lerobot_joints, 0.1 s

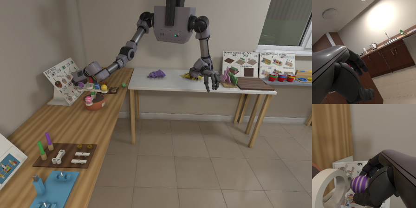R joints 45 5 34 -53 -78 36, 593 -480 195, -50 -51 -70, 72 -69 -1, 37, tips 15 18 125, 23 70 125, 5 70 125, -12 42 56, -28 39 51. L joints -14 14 120 -46 -55 68, 452 422 295, 55 33 -77, -52 -59 -62, 41, tips 15 -19 124, 23 -75 126, 5 -74 125, -11 -40 66, -27 -38 59. Torso joints 622. Base. Camera 1511 519 733, -81 -34 -48, -41 91 4
{"right_j1.pos": 44.9, "right_j2.pos": 5.4, "right_j3.pos": 33.5, "right_j4.pos": -53.1, "right_j5.pos": -77.6, "right_j6.pos": 35.5, "right_grip.pos": 38, "right_thumb_x.pos": 15.4, "right_thumb_y.pos": 18.4, "right_thumb_z.pos": 124.6, "right_index_x.pos": 22.6, "right_index_y.pos": 70.4, "right_index_z.pos": 125.4, "right_middle_x.pos": 5.0, "right_middle_y.pos": 70.0, "right_middle_z.pos": 125.1, "right_ring_x.pos": -11.7, "right_ring_y.pos": 41.9, "right_ring_z.pos": 55.8, "right_little_x.pos": -27.6, "right_little_y.pos": 39.3, "right_little_z.pos": 50.9, "left_j1.pos": -14.3, "left_j2.pos": 14.1, "left_j3.pos": 120.4, "left_j4.pos": -45.7, "left_j5.pos": -54.6, "left_j6.pos": 68.3, "left_grip.pos": 42, "left_thumb_x.pos": 14.9, "left_thumb_y.pos": -19.0, "left_thumb_z.pos": 124.4, "left_index_x.pos": 23.0, "left_index_y.pos": -74.7, "left_index_z.pos": 125.8, "left_middle_x.pos": 5.0, "left_middle_y.pos": -74.4, "left_middle_z.pos": 125.2, "left_ring_x.pos": -11.3, "left_ring_y.pos": -40.3, "left_ring_z.pos": 65.7, "left_little_x.pos": -27.1, "left_little_y.pos": -37.7, "left_little_z.pos": 59.3, "t1.pos": 621.7, "forward.pos": 0.0, "left.pos": 0.0, "turn_left.pos": 0.0}

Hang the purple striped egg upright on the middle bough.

{"right_j1.pos": 45.4, "right_j2.pos": 5.9, "right_j3.pos": 30.2, "right_j4.pos": -53.7, "right_j5.pos": -76.2, "right_j6.pos": 36.7, "right_grip.pos": 23, "right_thumb_x.pos": 15.9, "right_thumb_y.pos": 34.7, "right_thumb_z.pos": 121.5, "right_index_x.pos": 21.6, "right_index_y.pos": 63.2, "right_index_z.pos": 124.1, "right_middle_x.pos": 5.0, "right_middle_y.pos": 61.7, "right_middle_z.pos": 122.9, "right_ring_x.pos": -11.6, "right_ring_y.pos": 42.0, "right_ring_z.pos": 55.8, "right_little_x.pos": -27.3, "right_little_y.pos": 39.4, "right_little_z.pos": 50.8, "left_j1.pos": -14.3, "left_j2.pos": 14.1, "left_j3.pos": 120.4, "left_j4.pos": -45.7, "left_j5.pos": -54.6, "left_j6.pos": 68.4, "left_grip.pos": 42, "left_thumb_x.pos": 14.8, "left_thumb_y.pos": -19.1, "left_thumb_z.pos": 124.4, "left_index_x.pos": 23.1, "left_index_y.pos": -75.5, "left_index_z.pos": 125.9, "left_middle_x.pos": 5.0, "left_middle_y.pos": -75.0, "left_middle_z.pos": 125.2, "left_ring_x.pos": -11.5, "left_ring_y.pos": -40.3, "left_ring_z.pos": 65.8, "left_little_x.pos": -27.2, "left_little_y.pos": -38.0, "left_little_z.pos": 59.2, "t1.pos": 621.7, "forward.pos": -0.1, "left.pos": -0.1, "turn_left.pos": 0.0}
